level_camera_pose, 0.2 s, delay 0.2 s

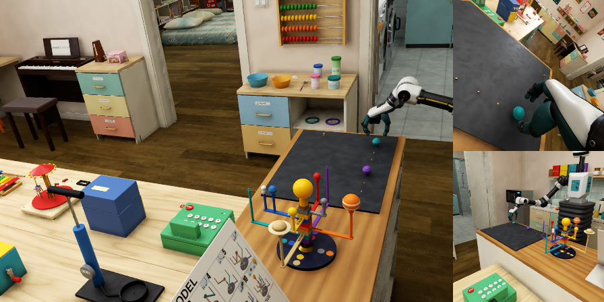R 516 819 1568, 0 100 0, -90 0 43, 50, tips 15 14 124, 23 79 125, 6 80 125, -10 41 66, -22 39 60. Base. Camera 894, -6 46 88, 99 13 0
R629705642500600500410500543050t500500500i500500500m500500500r500500500l500500500 B500500500

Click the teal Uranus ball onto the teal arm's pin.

R629710642500600500410500543038t500507500i500493500m500493500l500500499
